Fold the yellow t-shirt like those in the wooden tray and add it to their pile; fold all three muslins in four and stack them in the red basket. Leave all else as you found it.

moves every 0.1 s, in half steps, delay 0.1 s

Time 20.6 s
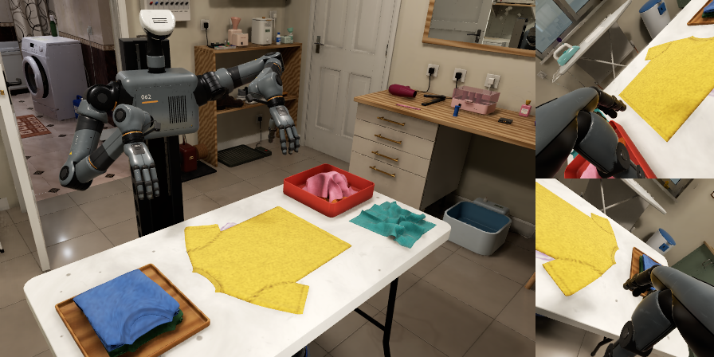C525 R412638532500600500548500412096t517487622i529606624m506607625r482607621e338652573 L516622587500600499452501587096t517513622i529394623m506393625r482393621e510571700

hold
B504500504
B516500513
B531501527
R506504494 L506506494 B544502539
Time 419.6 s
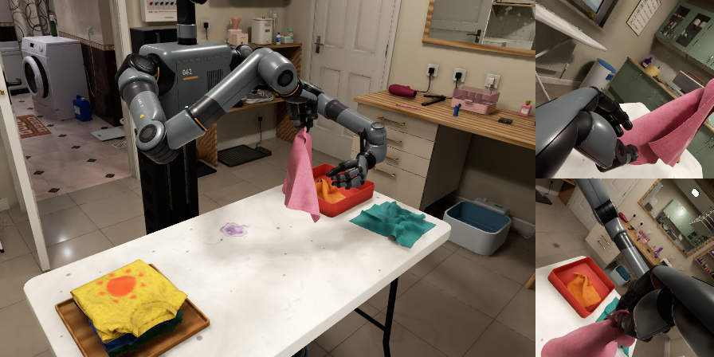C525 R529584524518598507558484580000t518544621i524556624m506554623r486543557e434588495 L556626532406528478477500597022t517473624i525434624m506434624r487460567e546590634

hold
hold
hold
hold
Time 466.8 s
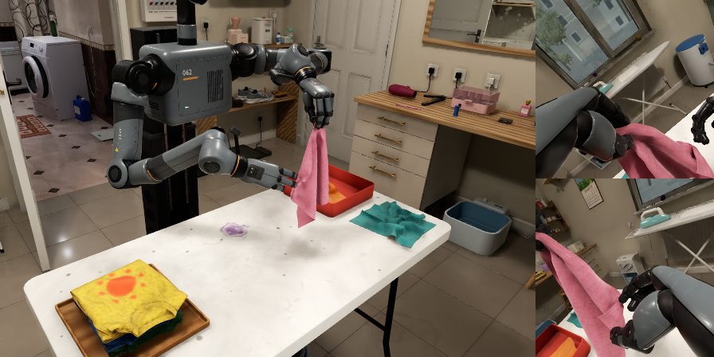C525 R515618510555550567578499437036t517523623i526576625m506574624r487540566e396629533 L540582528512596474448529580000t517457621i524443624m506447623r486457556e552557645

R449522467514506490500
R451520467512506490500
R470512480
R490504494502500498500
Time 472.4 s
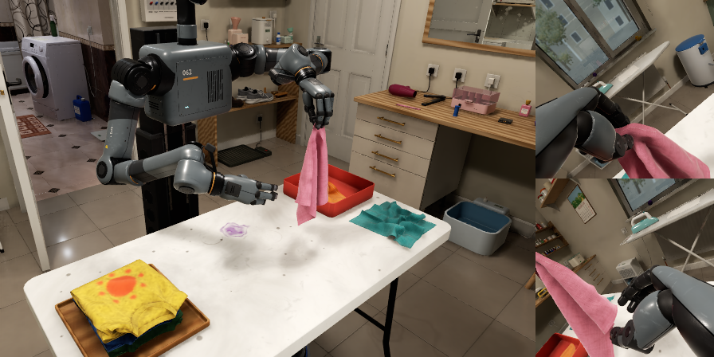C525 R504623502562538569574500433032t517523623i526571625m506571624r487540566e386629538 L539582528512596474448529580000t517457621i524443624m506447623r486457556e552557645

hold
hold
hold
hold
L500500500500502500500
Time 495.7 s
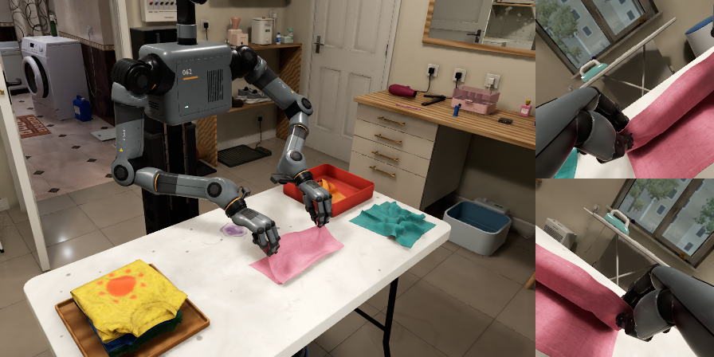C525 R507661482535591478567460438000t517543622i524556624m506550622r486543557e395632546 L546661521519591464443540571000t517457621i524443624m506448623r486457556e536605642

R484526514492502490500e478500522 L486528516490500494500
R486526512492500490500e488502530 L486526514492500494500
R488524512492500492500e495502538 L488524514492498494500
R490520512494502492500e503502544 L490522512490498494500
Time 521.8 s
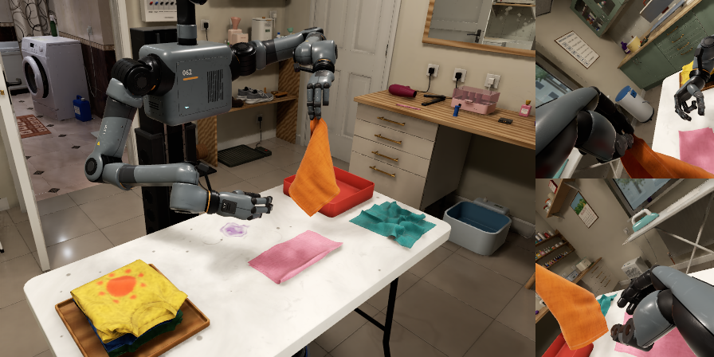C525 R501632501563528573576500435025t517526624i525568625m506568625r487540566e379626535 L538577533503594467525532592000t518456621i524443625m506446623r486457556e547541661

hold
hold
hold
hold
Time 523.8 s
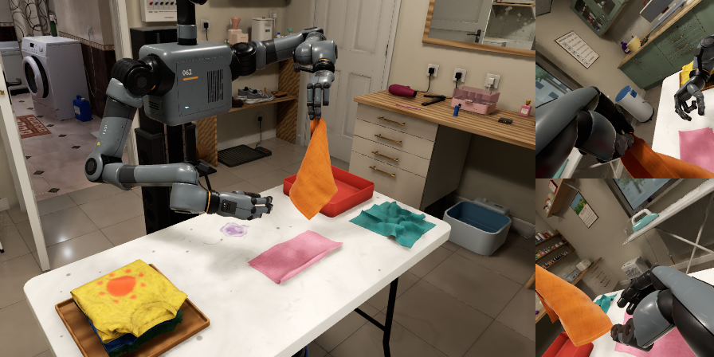C525 R501632501563528573576500435025t517526624i525568625m506568625r487540566e379626535 L538577533503594467525532592000t518456621i524443625m506446623r486457556e547541661

hold
hold
hold
hold
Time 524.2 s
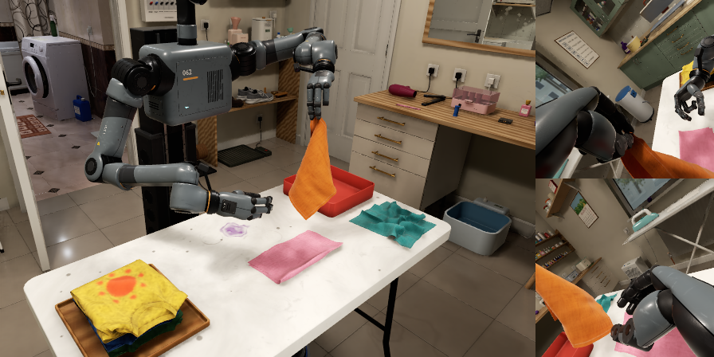C525 R501632501563528573576500435025t517526624i525568625m506568625r487540566e379626535 L538577533503594467525532592000t518456621i524443625m506446623r486457556e547541661

hold
hold
hold
hold
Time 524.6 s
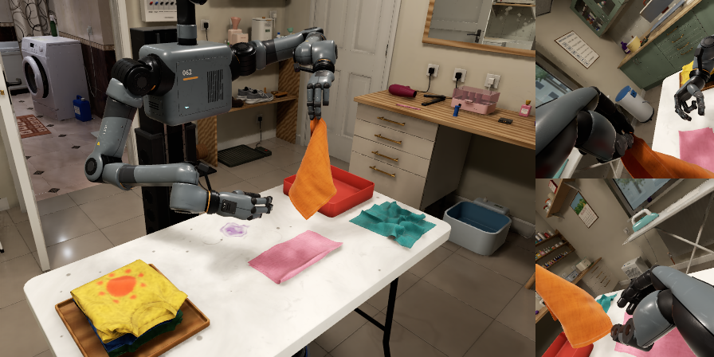C525 R501632501563528573576500435025t517526624i525568625m506568625r487540566e379626535 L538577533503594467525532592000t518456621i524443625m506446623r486457556e547541661

hold
hold
hold
hold
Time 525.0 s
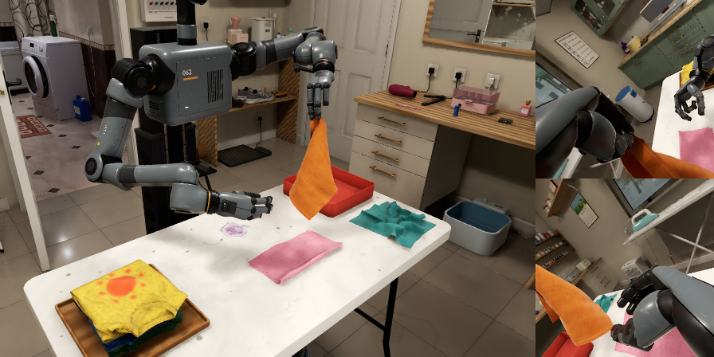C525 R501632501563528573576500435025t517526624i525568625m506568625r487540566e379626535 L538577533503594467525532592000t518456621i524443625m506446623r486457556e547541661

hold
hold
hold
hold
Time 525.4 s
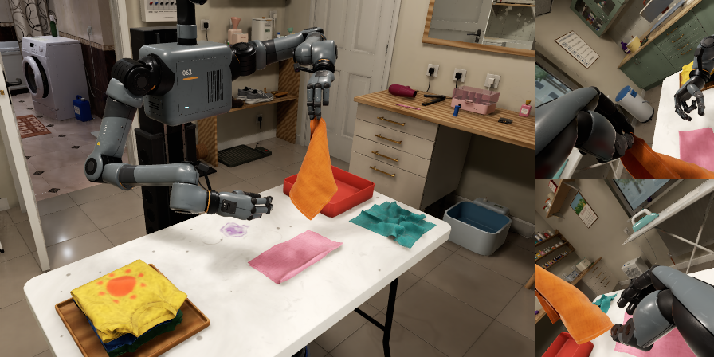C525 R501632501563528573576500435025t517526624i525568625m506568625r487540566e379626535 L538577533503594467525532592000t518456621i524443625m506446623r486457556e547541661

hold
hold
hold
hold
R504498512500508500500i500499500m500499500 L502500496502490502500
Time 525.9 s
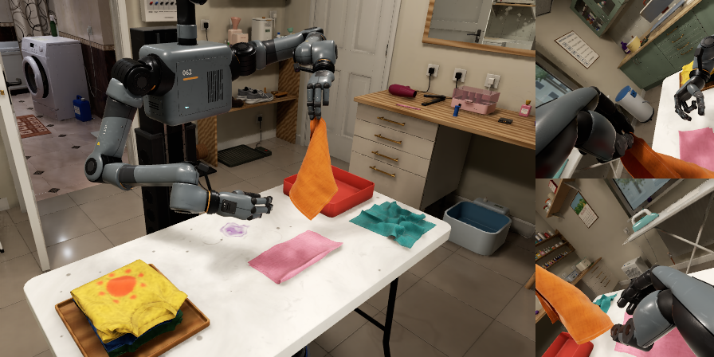C525 R501632501563528573576500435025t517526624i525568625m506568625r487540566e379626535 L538577533503594467525532592000t518456621i524443625m506446623r486457556e547541661

R508494524500516500500 L504500492502478506500
R508492530500518498500 L502498492500474508500
R508492528500518498500 L502500494498474508500
R510492528500518498500 L504500492500474506500
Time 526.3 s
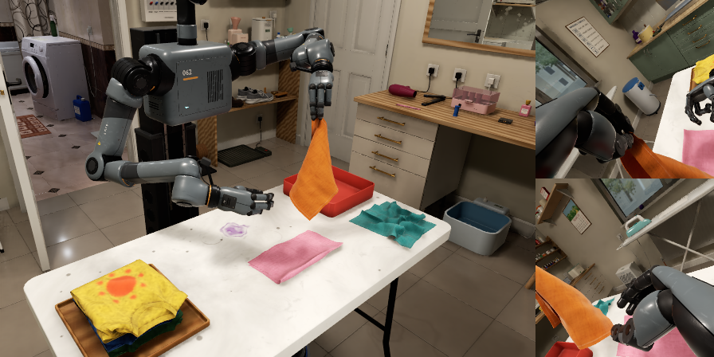C525 R503631506570527566569500427024t517526624i525567625m506567625r487540566e377627540 L539577532504595468509532594000t518456621i524443625m506446623r486457556e547542660

R510492528502518498500t500501500 L506500490500476506500
R510492528502518500500 L504500490500476508500
R510492528500518500500 L504500492500474508500
R510492530500518498500e515504566 L504500492500474506500
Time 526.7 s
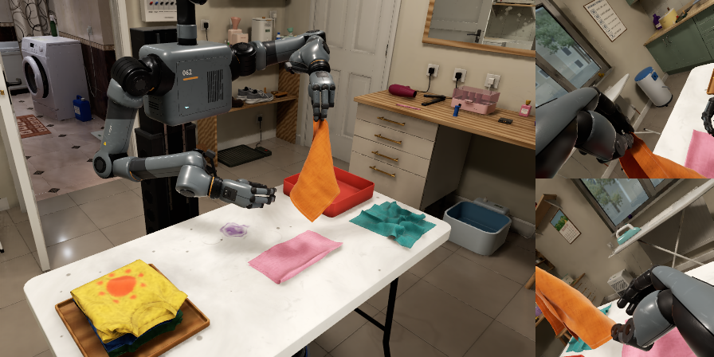C525 R505629511578527556558500419024t517527624i525567625m506567625r487540566e378629553 L540577529505595469490532594000t518456621i524443625m506446623r486457556e548543658

R510492528500518498500e513500564 L504500492500474506500
R510494528500518498500e517498566 L502500492500476506500
R508494526500516498500e515498560 L504500492500476506500
R506494516500510500500e492496510 L502500496500484504500
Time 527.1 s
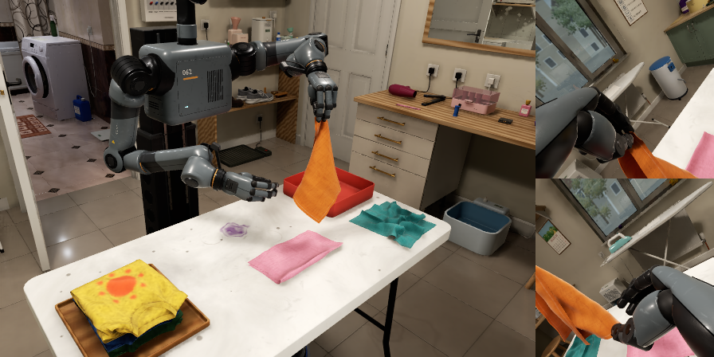C525 R507628517585526545547499412024t517527624i525567625m506567625r487540566e382630567 L541577528506595470471531591000t518456621i524443625m506446623r486457556e549545655

Re469496456
Re461494433 L498500498
R498502500e463492433
Re469488438
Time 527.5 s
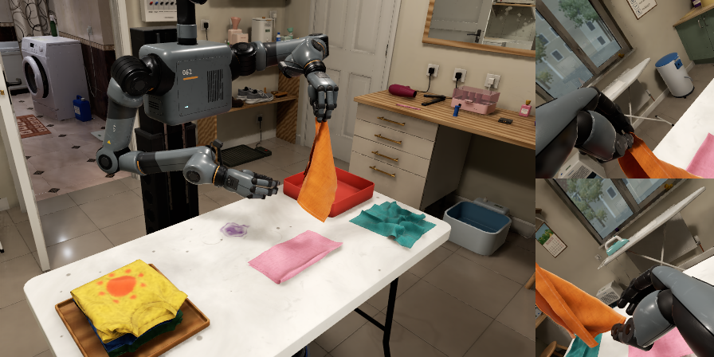C525 R508627518587526542544499410024t517527624i525567625m506567625r487540566e377629562 L541577527506595470466530589000t518456621i524443625m506446623r486457556e550546653

Re475488442
Re479486446
Re483486450
Re485486452
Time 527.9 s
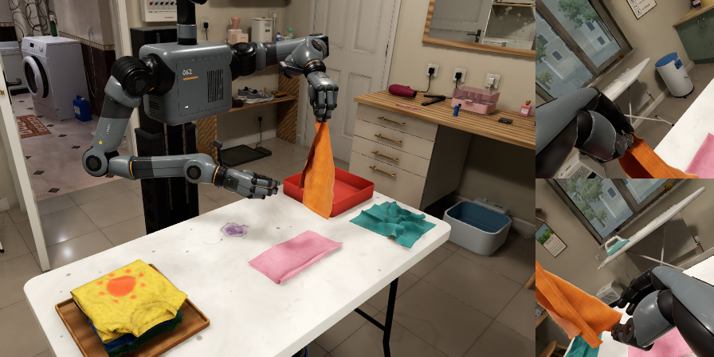C525 R508627518587526542544499410024t517527624i525567625m506567625r487540566e372626550 L541577528506595470466530589000t518456621i524443625m506446623r486457556e550546653

R500500500502500500500e489486454
R500502500e489484458
R502500506500502498500e496492482 L502498498500496502500
R506498518500510498500 L502500496500486504500
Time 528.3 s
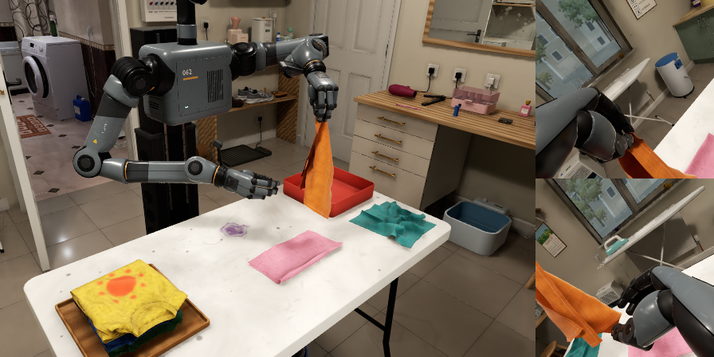C525 R508627518587526542544499410024t517527624i525567625m506567625r487540566e369623540 L541577527506595470466530589000t518456621i524443625m506446623r486457556e550546653

R508492526502516498500 L504500494502478506500
R510490528502518500500 L504500494502474508500
R510492528500518500500 L504498492500474508500
R510492528500518498500 L504500490500474506500
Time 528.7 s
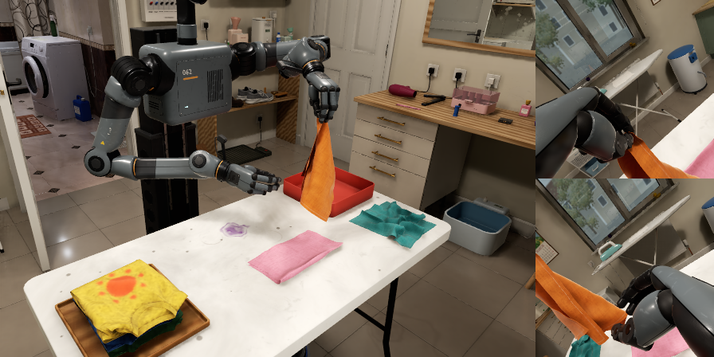C525 R510626523591525532534500406024t517527624i525567625m506567625r487540566e372627552 L542577526506596472450527582000t518456621i524443625m506446623r486457556e551547649

R510492526500518498500i500499500e531506592 L504500490500474506500e504496472
R510492528500518498500e531500584 L504500492500474506500
R510494522500514500500e525496568 L504500494500480506500
R506496510
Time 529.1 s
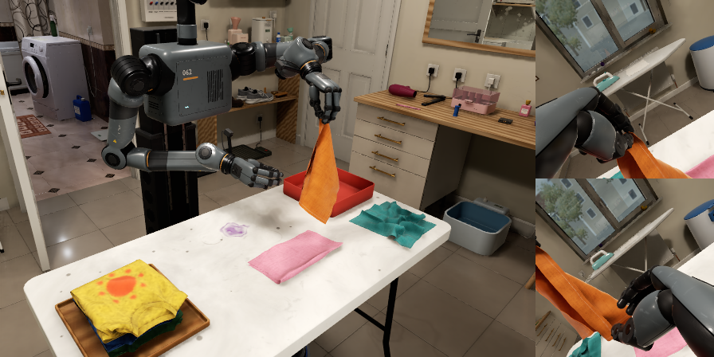C525 R512624529595524520521499402023t517527624i525566625m506567625r487540566e379628572 L543577524506596472434525571000t518456621i524443625m506446623r486457556e552547643

hold
hold
R498500500
hold
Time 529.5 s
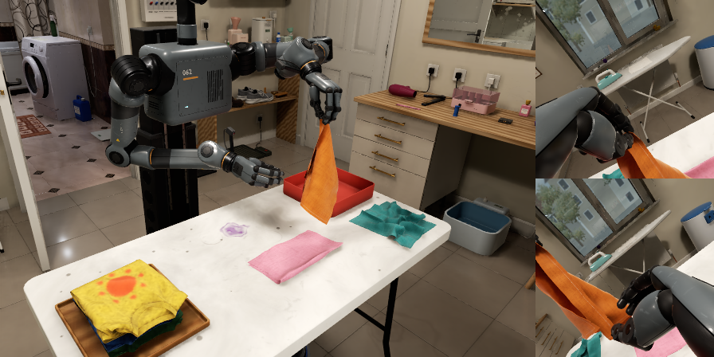C525 R512624530595525519519500402023t517527624i525566625m506567625r487540566e380628576 L543577524506596473433524570000t518456621i524443625m506446623r486457556e552547642

hold
hold
hold
hold
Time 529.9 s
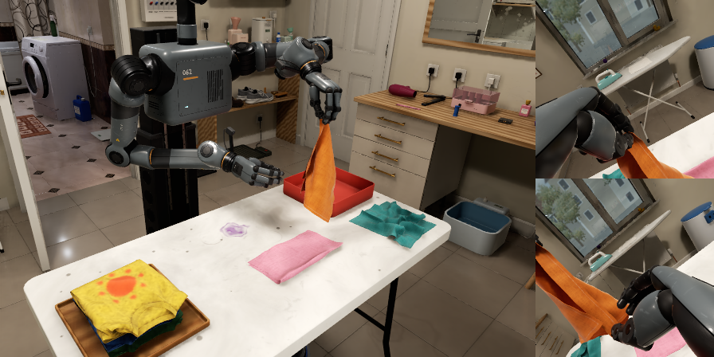C525 R512624530595525519519500402023t517527624i525566625m506567625r487540566e380628576 L543577524506596473433524570000t518456621i524443625m506446623r486457556e552547642

hold
hold
hold
hold
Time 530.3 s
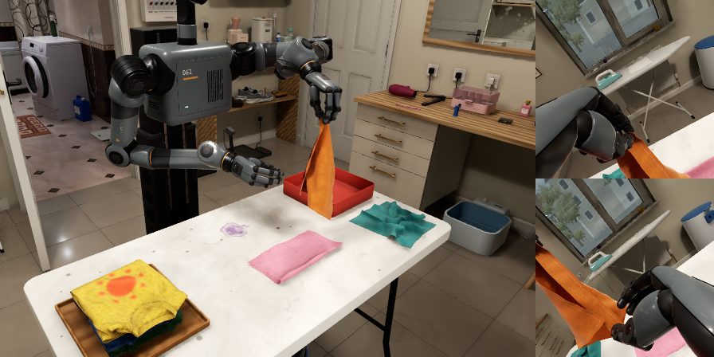C525 R512624530595525519519500402023t517527624i525566625m506567625r487540566e380628576 L543577524506596473433524570000t518456621i524443625m506446623r486457556e552547642

hold
hold
hold
hold
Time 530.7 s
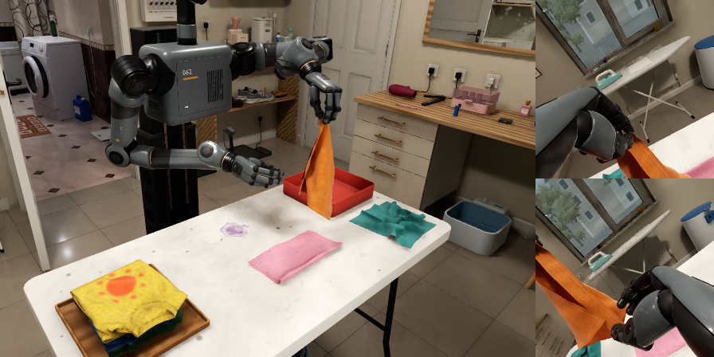C525 R512624530595525519519500402023t517527624i525566625m506567625r487540566e380628576 L543577524506596473433524570000t518456621i524443625m506446623r486457556e552547642

hold
hold
hold
hold
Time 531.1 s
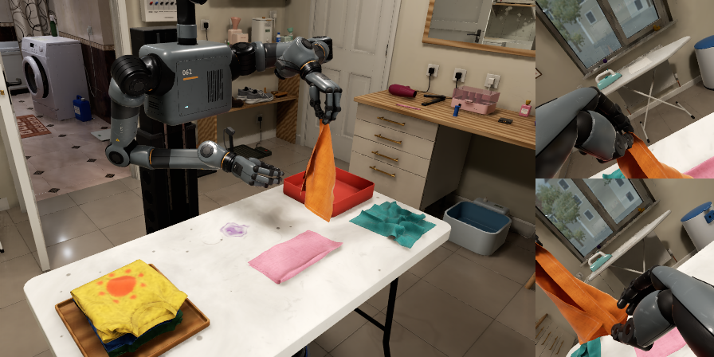C525 R512624530595525519519500402023t517527624i525566625m506567625r487540566e380628576 L543577524506596473433524570000t518456621i524443625m506446623r486457556e552547642

hold
hold
hold
hold
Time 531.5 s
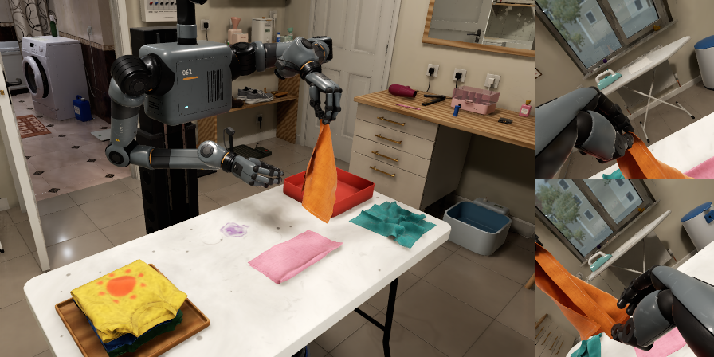C525 R512624530595525519519500402023t517527624i525566625m506567625r487540566e380628576 L543577524506596473433524570000t518456621i524443625m506446623r486457556e552547642

hold
hold
hold
hold
hold
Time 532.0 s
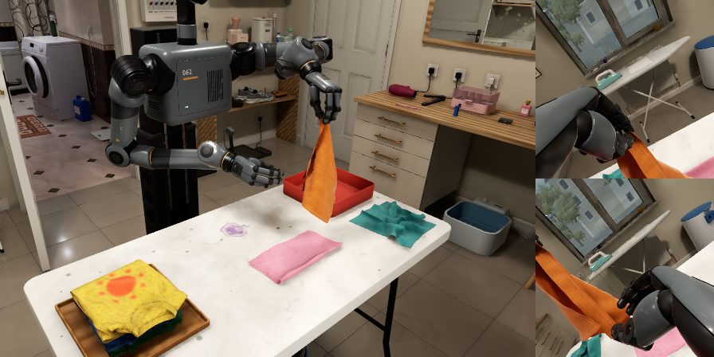C525 R512624530595525519519500402023t517527624i525566625m506567625r487540566e380628576 L543577524506596473433524570000t518456621i524443625m506446623r486457556e552547642

hold
hold
hold
hold
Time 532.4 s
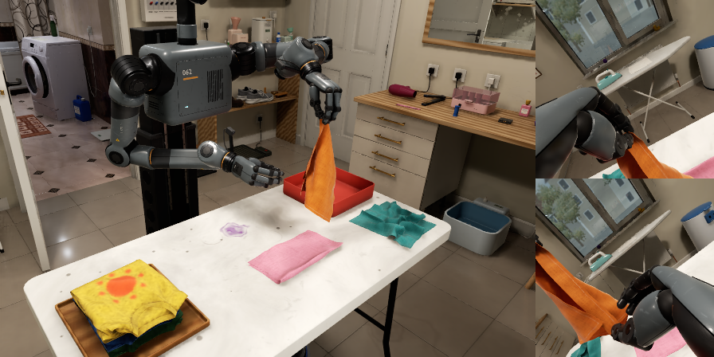C525 R512624530595525519519500402023t517527624i525566625m506567625r487540566e380628576 L543577524506596473433524570000t518456621i524443625m506446623r486457556e552547642

hold
hold
hold
hold
R502506486500486500500
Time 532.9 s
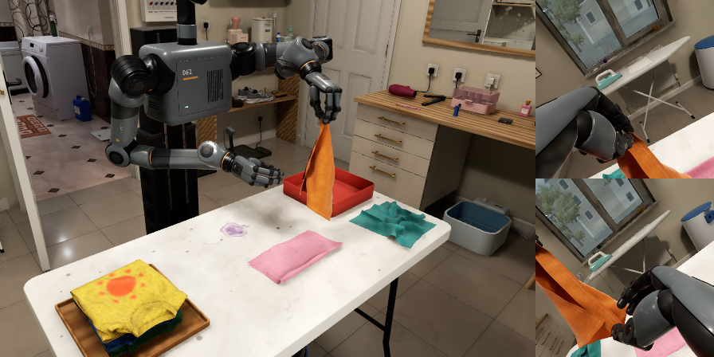C525 R512624530595525519519500402023t517527624i525566625m506567625r487540566e380628576 L543577524506596473433524570000t518456621i524443625m506446623r486457556e552547642

R504512470500472500500
R505514458500466502500
R505514458500464502500
R509512466500466502500
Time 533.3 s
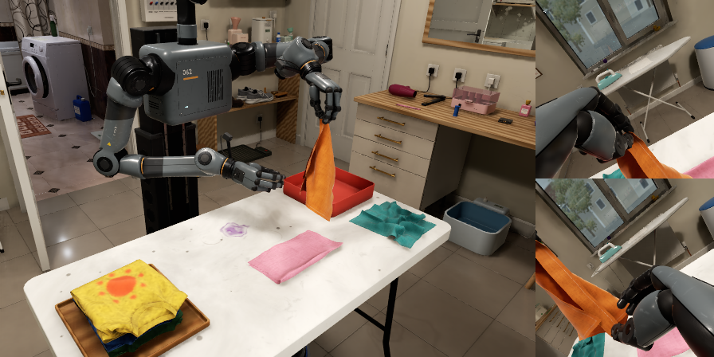C525 R513626525591525534535500406023t517527624i525566625m506567625r487540566e376628553 L543577524506596472433524570000t518456621i524443625m506446623r486457556e552547642

R514510474500466502500
R516510476498470502500
R516508476498474502500
R518508478500474502500
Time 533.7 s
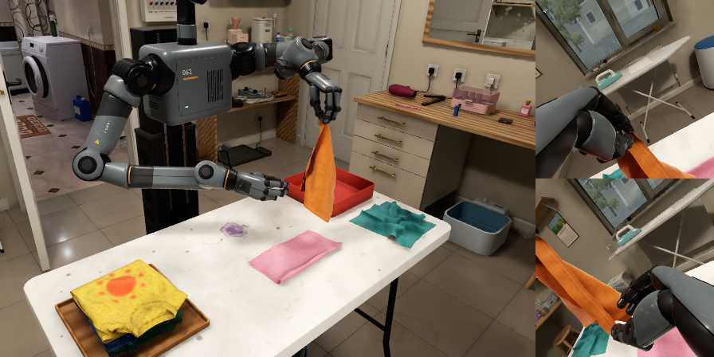C525 R516628519579526555557499418023t517527624i525566625m506567625r487540566e375619523 L543577524506596472433524570000t518456621i524443625m506446623r486457556e552547642

R518506480500474502500
R518506480498474502500
R520506482498474502500
R522506484498474502500
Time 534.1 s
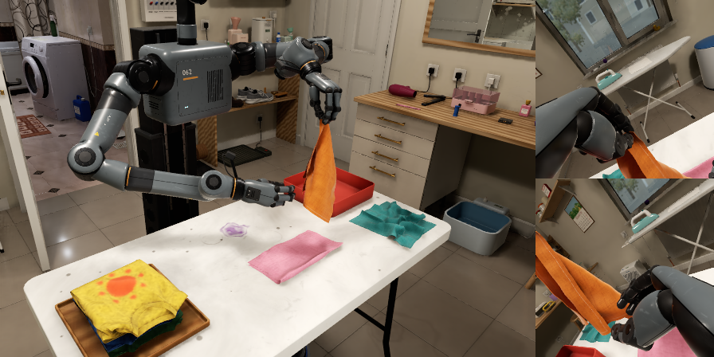C525 R519629515567526569572500430023t517527624i525566625m506567625r487540566e382607505 L543577524506596473433524570000t518456621i524443625m506446623r486457556e552547642

R520504484498476502500
R512502490
R502500496500496500500
hold
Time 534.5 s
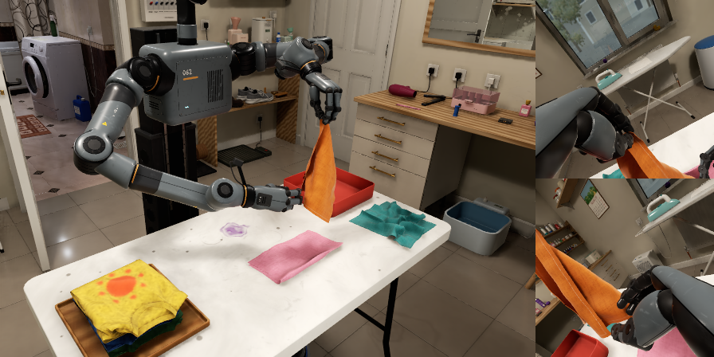C525 R523630512555528579582500442023t517527624i525566625m506567625r487540566e391597495 L543577524506596473433524570000t518456621i524443625m506446623r486457556e552547642

L498498500
hold
hold
hold
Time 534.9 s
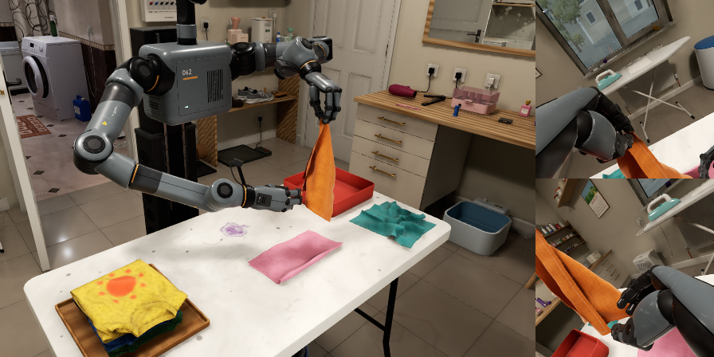C525 R523630513555527579582500443023t517527624i525566625m506567625r487540566e391597495 L543577524506596473433524570000t518456621i524443625m506446623r486457556e552547642

hold
hold
hold
hold
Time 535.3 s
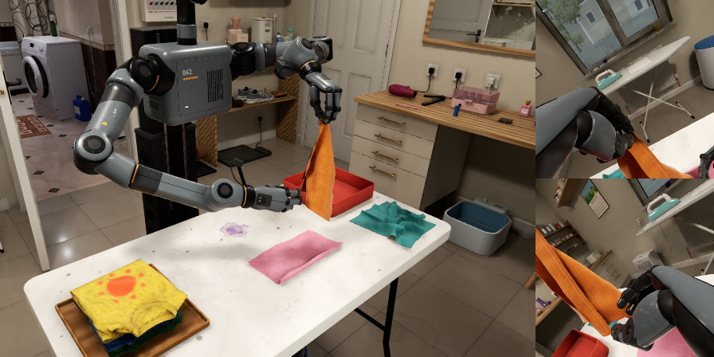C525 R523630513555527579582500443023t517527624i525566625m506567625r487540566e391597495 L543577524506596473433524570000t518456621i524443625m506446623r486457556e552547642

hold
hold
hold
hold
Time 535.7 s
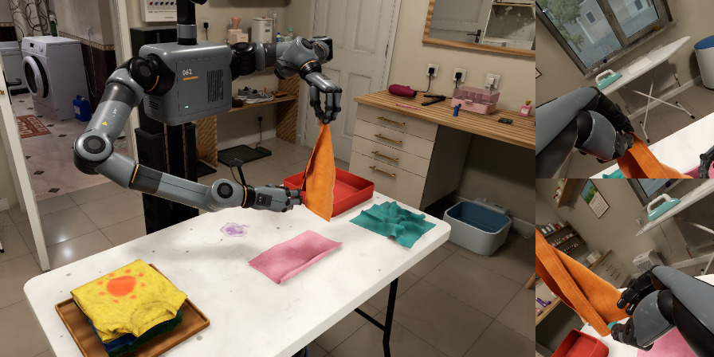C525 R523630513555527579582500443023t517527624i525566625m506567625r487540566e391597495 L543577524506596473433524570000t518456621i524443625m506446623r486457556e552547642

hold
hold
hold
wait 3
R512500514500496500500t500501500m500499500
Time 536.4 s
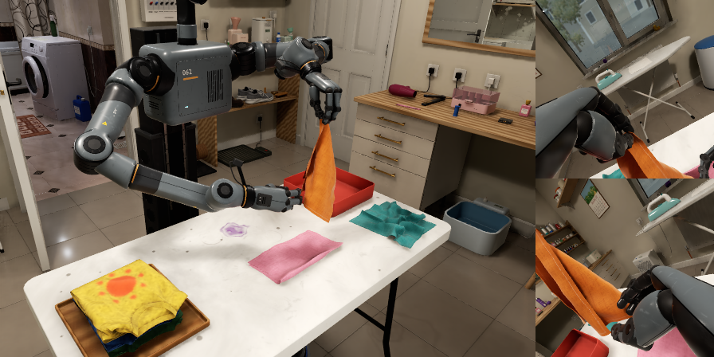C525 R523630513555527579582500443023t517527624i525566625m506567625r487540566e391597495 L543577524506596473433524570000t518456621i524443625m506446623r486457556e552547642

R524502528500494500500
R525504532500494500500t500505499i500498500m500497499
R522504528500494500500t500501500i500499500m500499500
R518504526500494500500
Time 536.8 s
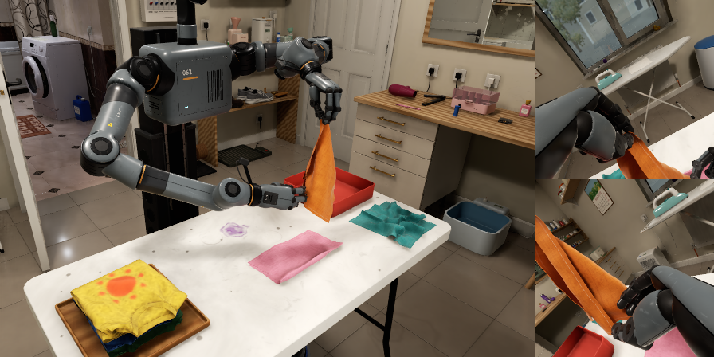C525 R527631518552527581584500446019t517530623i525565625m506565624r487540566e395598494 L543577524506596473433524570000t518456621i524443625m506446623r486457556e552547642

R514502524
R512502522
R512504522
R510504520
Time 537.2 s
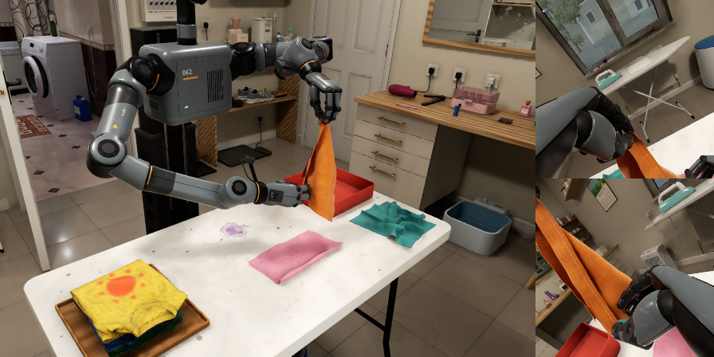C525 R530631523550527582585500448020t517529624i525565625m506565625r487540566e399599495 L543577524506596473433524570000t518456621i524443625m506446623r486457556e552547642

R508504518498498500500
R506502516
R504502514
R502502508
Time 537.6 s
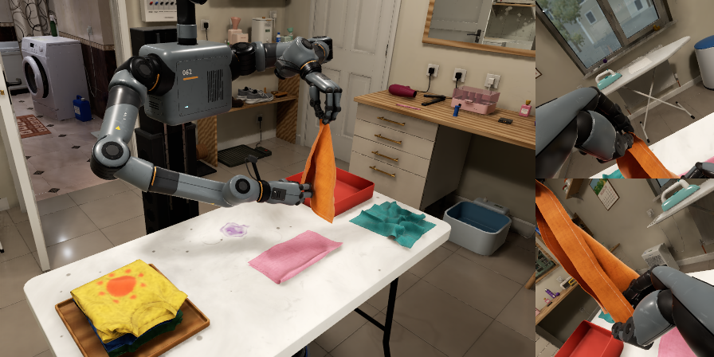C525 R532632527550528582586499448020t517529624i525565625m506565625r487540566e400601496 L543577524506596473433524570000t518456621i524443625m506446623r486457556e552547642

hold
hold
hold
hold
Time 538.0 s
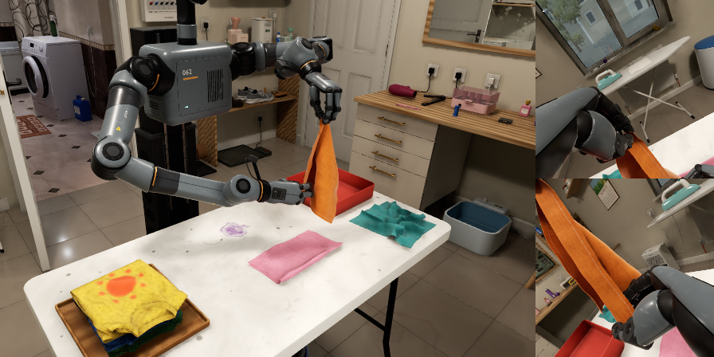C525 R532632528550528582586499448020t517529624i525565625m506565625r487540566e401602496 L543577524506596473433524570000t518456621i524443625m506446623r486457556e552547642

hold
hold
hold
hold
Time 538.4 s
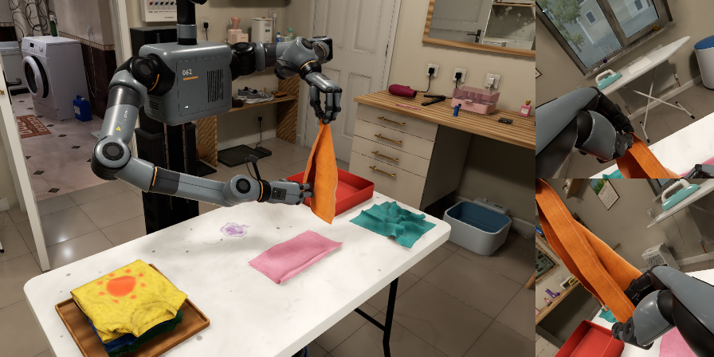C525 R532632528550528582586499448020t517529624i525565625m506565625r487540566e401602496 L543577524506596473433524570000t518456621i524443625m506446623r486457556e552547642

hold
hold
hold
hold
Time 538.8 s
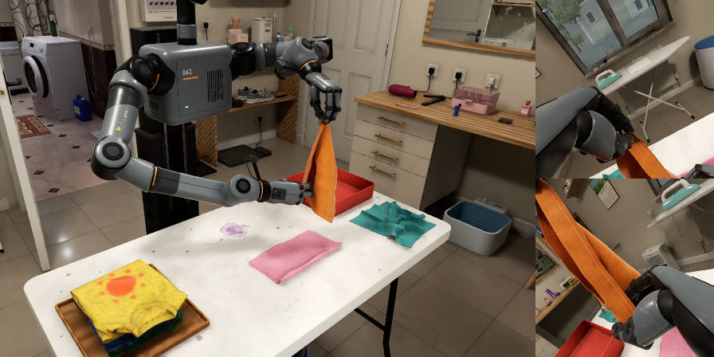C525 R532632527550528582586499448020t517529624i525565625m506565625r487540566e401602496 L543577524506596473433524570000t518456621i524443625m506446623r486457556e552547642

hold
hold
Rm500499500
Rt500505499i500498500m500497499
R498500498t500502500m500497500
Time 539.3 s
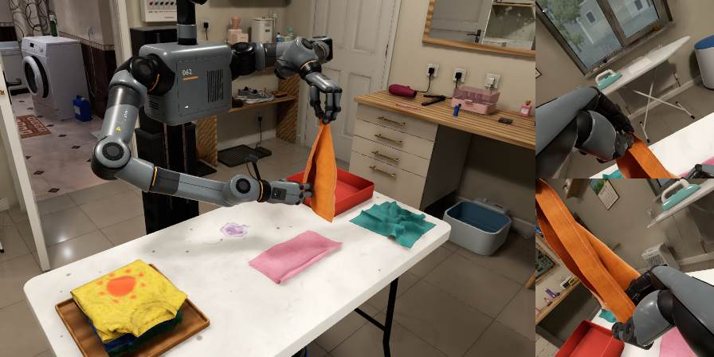C525 R532632527550528582586499448020t517529624i525565625m506565625r487540566e401602496 L543577524506596473433524570000t518456621i524443625m506446623r486457556e552547642

Rt500504499m500498499
Rt501510497i500495498m500495498r500501498
Rt500500501i500499500m500499500r500500501
R500500500t500502500i500498500m500499500r500500499
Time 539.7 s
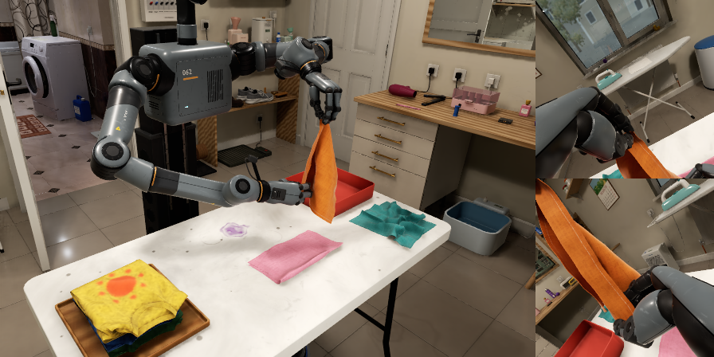C525 R532632527550528582586499448008t517536622i525561624m506560623r487541565e400601496 L543577524506596473433524570000t518456621i524443625m506446623r486457556e552547642

R500502498t501506498i500496499m500497499r500500498
Rt502517494i499491497m500491497
R500500500t500497501i500500501m500500501r500500502
Rt499497501i500502501m500502501r500500502
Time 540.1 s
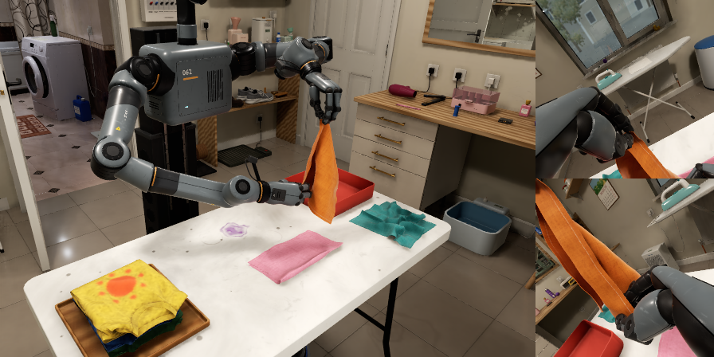C525 R532633527550528582586499448000t518542621i524557623m506556622r487540564e401601496 L543577524506596473433524570000t518456621i524443625m506446623r486457556e552547642

Rt500505498i500497499m500498499r500500499
Rt501515495i499492497m500493497r500500497
Rr500500497
R500500498t500492503i500504502m500503502r500500503
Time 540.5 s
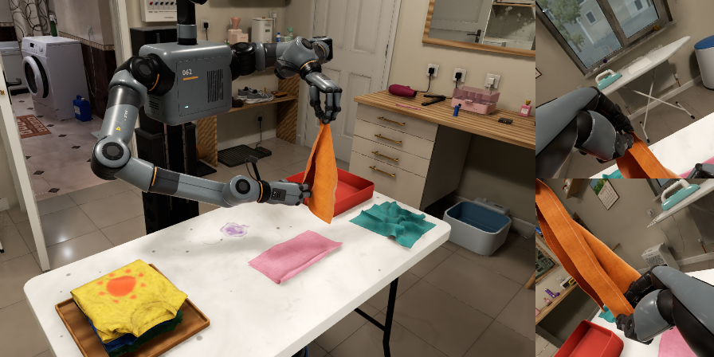C525 R532633527550528582586499448000t517542621i524557623m506556623r487540563e401601496 L543577524506596473433524570000t518456621i524443625m506446623r486457556e552547642

Rt500500501i500499500m500499500r500500502
Rt501508497i500495498m500495498r500500499
Rt502516494i499491497m500492497
Rr500500497
